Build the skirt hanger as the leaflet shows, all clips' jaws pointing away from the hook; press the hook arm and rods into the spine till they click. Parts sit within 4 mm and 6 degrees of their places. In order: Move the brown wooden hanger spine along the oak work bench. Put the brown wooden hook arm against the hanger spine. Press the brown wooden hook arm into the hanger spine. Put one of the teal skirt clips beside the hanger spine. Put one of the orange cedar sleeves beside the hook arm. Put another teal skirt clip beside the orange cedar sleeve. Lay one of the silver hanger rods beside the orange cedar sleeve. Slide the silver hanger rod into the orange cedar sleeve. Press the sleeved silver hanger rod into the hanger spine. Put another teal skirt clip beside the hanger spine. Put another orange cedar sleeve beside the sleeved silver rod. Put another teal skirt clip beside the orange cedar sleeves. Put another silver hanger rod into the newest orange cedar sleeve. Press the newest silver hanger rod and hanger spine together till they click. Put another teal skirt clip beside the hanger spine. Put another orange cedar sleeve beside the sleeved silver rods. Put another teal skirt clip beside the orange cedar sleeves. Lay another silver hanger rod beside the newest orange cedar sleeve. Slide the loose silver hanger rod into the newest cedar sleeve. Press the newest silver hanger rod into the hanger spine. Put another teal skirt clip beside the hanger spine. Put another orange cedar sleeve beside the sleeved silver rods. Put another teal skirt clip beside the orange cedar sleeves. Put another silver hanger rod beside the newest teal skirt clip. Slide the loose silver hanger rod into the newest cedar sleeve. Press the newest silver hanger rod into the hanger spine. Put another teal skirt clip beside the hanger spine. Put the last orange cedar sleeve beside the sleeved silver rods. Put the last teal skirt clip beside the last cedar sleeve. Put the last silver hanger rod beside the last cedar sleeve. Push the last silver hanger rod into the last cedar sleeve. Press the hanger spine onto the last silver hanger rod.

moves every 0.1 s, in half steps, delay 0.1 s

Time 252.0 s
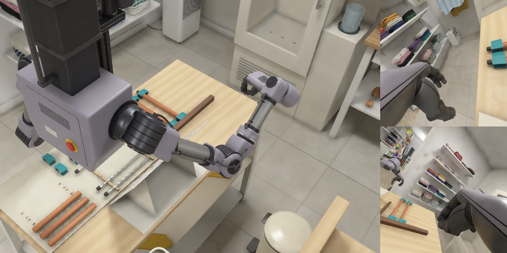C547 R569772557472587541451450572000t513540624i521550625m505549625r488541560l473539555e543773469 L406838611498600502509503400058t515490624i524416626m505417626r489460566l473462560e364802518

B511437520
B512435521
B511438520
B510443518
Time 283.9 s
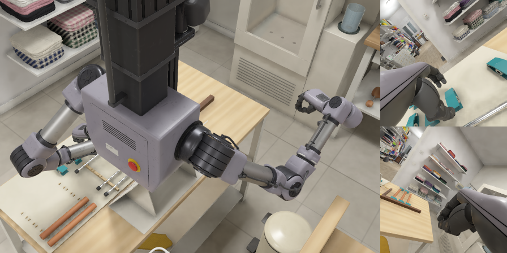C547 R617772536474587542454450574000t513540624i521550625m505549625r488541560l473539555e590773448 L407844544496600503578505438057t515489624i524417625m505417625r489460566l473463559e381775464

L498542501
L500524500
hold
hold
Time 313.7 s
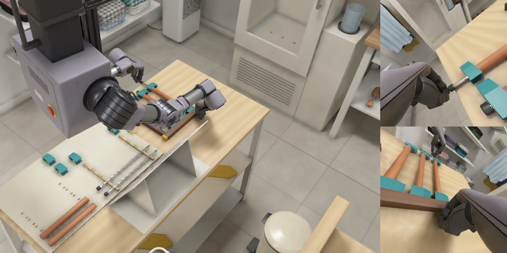C547 R529853600500600500463500593000t513540624i521550625m505549625r488541560l473539555e487778526 L450853661500600500438500421000t515459624i521448625m505450624r488459559l473462554e385802578

Lr500500501l500500501
hold
hold
L512500489
L524500479
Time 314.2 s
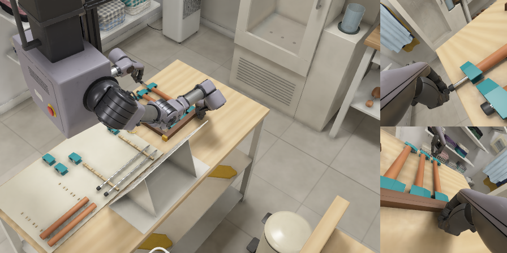C547 R529853600500600500463500593000t513540624i521550625m505549625r488541560l473539555e487778526 L451853660500600500438500421000t515459624i521448625m505451625r488459560l473462555e386802577

L527500479
L519500485
L512500489t501497499
L512502489
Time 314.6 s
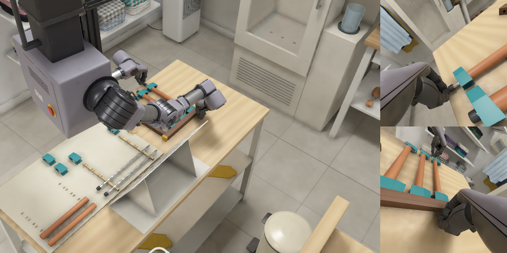C547 R529853600500600500463500593000t513540624i521550625m505549625r488541560l473539555e487778526 L455853656500600500438500421000t515459624i521449625m505451625r488459560l473462555e389803575

L510502493
L507500496
Lt500497499
hold
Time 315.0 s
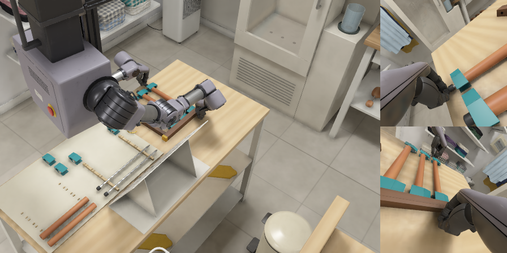C547 R529853600500600500463500593000t513540624i521550625m505549625r488541560l473539555e487778526 L457853655500600500438500421000t515459624i521448625m505451625r488459560l473462555e391803573

hold
hold
R495500503 L505500494i500503499
R490500510 L512500489
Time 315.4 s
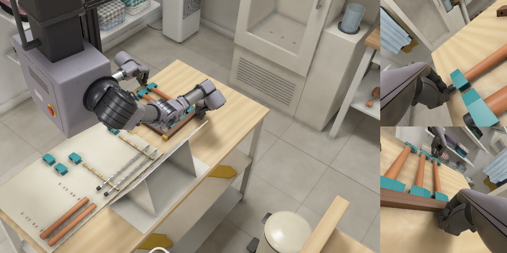C547 R529853600500600500463500593000t513540624i521550625m505549625r488541560l473539555e487778526 L457853655500600500438500421000t515459624i521448625m505451625r488459560l473462555e391803573

R488500511 L514500488
R488500511 L515500490
R485500510501500502500m500501500 L517500486
R483502511 L519500485
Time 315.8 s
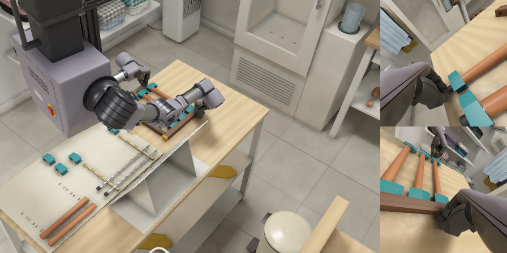C547 R528853601501600500463500593000t513538624i520547624m505546624r488541560l473539555e487777527 L459853654499600501438500421000t515459624i521449625m505451625r488459560l473462555e393803572

R481502511 L519502482
R478502510 L520502484i500501500
R478504510m500505502
Rt501507498 L517502486498502497500
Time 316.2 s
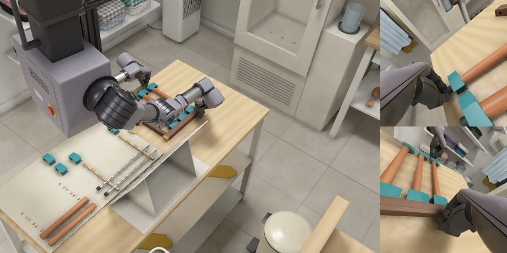C547 R528852602501600501464500593000t513536625i520544623m505543622r488541560l473539555e486778526 L459853653499600501439500421000t514460624i521450625m505451625r488459560l473462555e394803571

Rt501507498
Rt501507498
Rt501507498m500507503 L514502485t500497499
R486508500 L507502493
R492508496t501507498 L499502498
R499510491t501506498m500507502 L492502506i500499500
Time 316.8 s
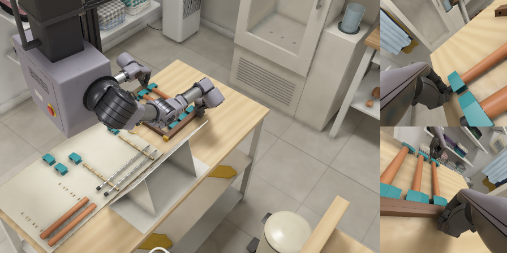C547 R528852602501600501464499593000t513536625i520545623m505543622r488541560l473539555e486778526 L459853653499600501438500421000t514460624i521450625m505451625r488459560l473462555e393803571

R505510487i500503501 L483500511
R510508486m500503501 L478500515
R512502489 L480500516i500502499
R512498492 L488500511
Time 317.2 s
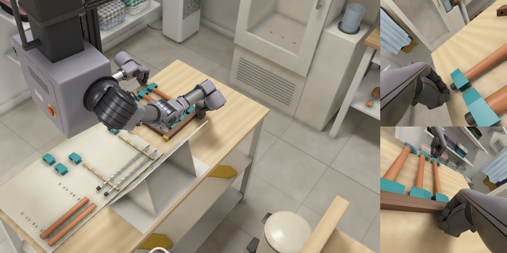C547 R529854600500600501463499593000t514539623i521550625m505550624r488541560l473539555e488778526 L456853655500600500438500422000t514459624i521448626m505451625r488459560l473462555e390803573

Ri500499500
Rm500499500 L498500501
Rt501503500
R500500500
hold
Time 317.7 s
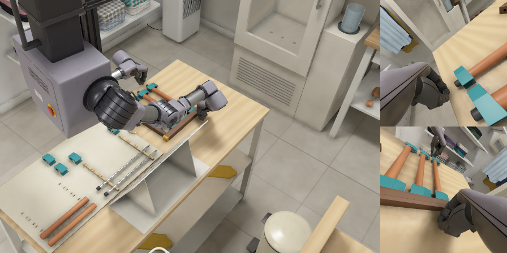C547 R531853599500600500463500593000t514539624i521550625m505550625r488541560l473539555e488778525 L455853657500600500438500422000t514459624i521449625m505451625r488459560l473462555e389803575

R500494500t501504499 L500496500
R502458499i500498499m500499499 L500480500t500505500i501494501m500492501r500501501l500500501
R503418498 L499460498t500520501i502479502m500477502r500501504l500501503
R511404495 L499452498t500528501i503473501m500473501r500501505l500501504
